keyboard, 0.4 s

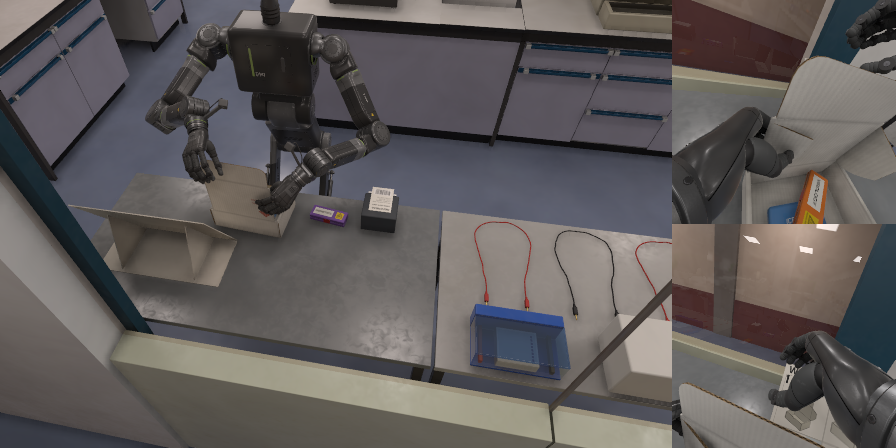R -367 907 973, 41 76 -51, -18 -48 -86, 50, tips 15 14 125, 21 79 126, 4 80 125, -12 80 122, -27 81 109. L -262 1066 1016, -80 57 16, 20 1 98, 4, tips 16 -38 123, 21 -56 125, 4 -58 124, -12 -59 121, -28 -59 110. Base. Camera 1236, -1 76 65, 100 2 0

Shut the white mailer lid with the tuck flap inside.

R> d30 f11 w32 i2 l1 L> x4
